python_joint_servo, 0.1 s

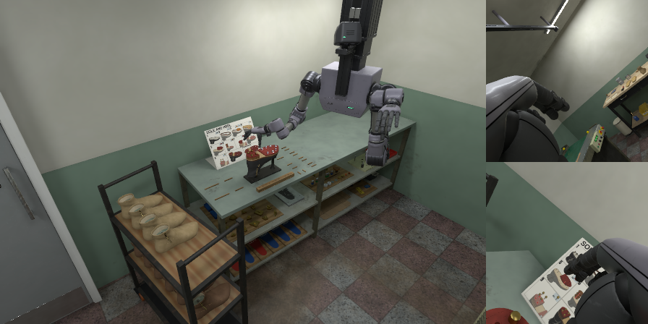R joints -26 22 125 -37 -91 86, 298 -484 274, 14 -32 -94, 20 -92 34, 96, tips 15 -12 123, 26 103 125, 5 106 126, -16 106 122, -40 102 103. L joints 44 12 138 1 -105 0, 513 339 673, 63 20 -75, -77 -1 -64, 96, tips 15 12 123, 26 -105 124, 5 -106 125, -16 -106 122, -40 -102 103. Torso joints 658. Base. Camera 1676 587 1232, -65 -54 -54, -63 78 -3
right.servo_j([-0.446, 0.384, 2.177, -0.643, -1.585, 1.505])
right.gripper.move(0.096)
right.move_thumb(0.015, -0.012, 0.123)
right.move_index(0.026, 0.103, 0.125)
right.move_middle(0.005, 0.106, 0.126)
right.move_ring(-0.016, 0.106, 0.122)
right.move_little(-0.040, 0.102, 0.103)
left.servo_j([0.766, 0.216, 2.409, 0.010, -1.834, 0.006])
left.gripper.move(0.096)
left.move_thumb(0.015, 0.012, 0.123)
left.move_index(0.026, -0.105, 0.124)
left.move_middle(0.005, -0.106, 0.125)
left.move_ring(-0.016, -0.106, 0.122)
left.move_little(-0.040, -0.102, 0.103)
torso.move(0.658)
base.move(0.000, 0.000, 0.000)

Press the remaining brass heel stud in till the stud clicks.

right.servo_j([-0.423, 0.448, 2.281, -0.591, -1.705, 1.458])
right.move_index(0.026, 0.105, 0.125)
